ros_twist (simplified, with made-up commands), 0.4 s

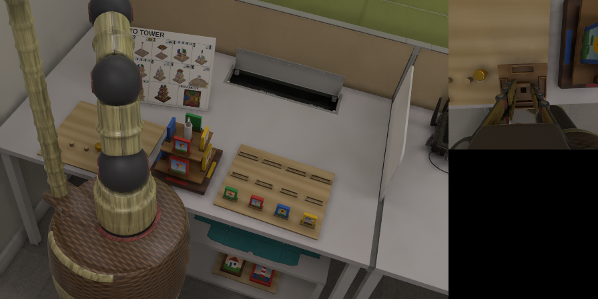R 336 312 67, 0 -1 -100, 29 -96 1, 30. Base. Camera -556 -586 1454, 60 33 -73, 56 -82 9

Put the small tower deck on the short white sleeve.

twist: {linear: {x: 0.068, y: -0.068, z: 0.229}, angular: {x: 0.00, y: 0.00, z: 0.00}}
gripper: {position: 0.019}
cmd_vel: {linear: {x: 0.000, y: 0.000}, angular: {z: 0.000}}
